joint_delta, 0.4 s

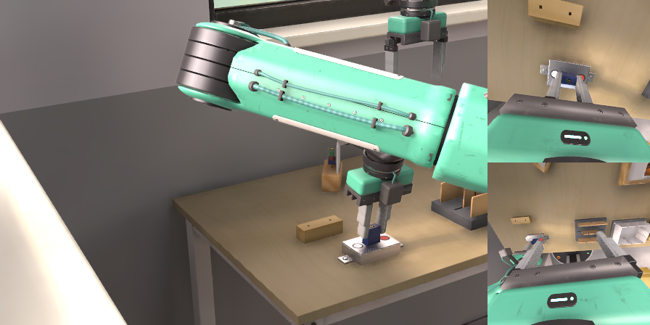R joints 107 24 -89 93 -74 97 -110, 570 -57 277, 0 0 -100, 0 -100 0, 110. L joints 108 37 -121 127 78 -64 -95, 470 140 51, 19 -1 -98, -10 -100 -1, 28. Torso joints 511. Camera -369 907 597, 80 -48 -34, -53 -85 -5

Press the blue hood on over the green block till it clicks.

R501498500495501502497500 L486497493491494509497490 T498
